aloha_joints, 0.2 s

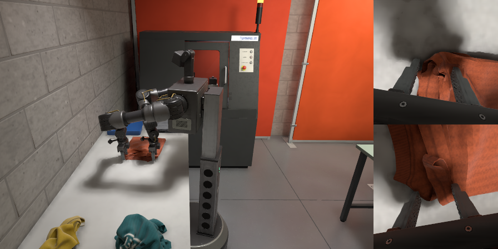R joints 81 -24 -123 102 -72 -10 28, 289 31 23, 4 -17 -98, 14 -97 18, 52. L joints 78 16 -108 91 -58 -12 -9, 498 83 23, 4 -17 -99, 15 -97 17, 52. Torso joints 796. Base. Camera -326 1499 934, 23 -89 -39, -97 -25 1
[1.354, 0.286, -1.887, 1.589, -1.021, -0.207, -0.161, 0.48, 1.420, -0.413, -2.147, 1.778, -1.261, -0.173, 0.491, 0.47, 0.796, 0.000, 0.000, 0.000]

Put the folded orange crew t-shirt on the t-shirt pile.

[1.350, 0.286, -1.889, 1.584, -1.017, -0.210, -0.166, 0.48, 1.415, -0.412, -2.152, 1.772, -1.257, -0.178, 0.486, 0.47, 0.796, 0.000, 0.000, 0.000]
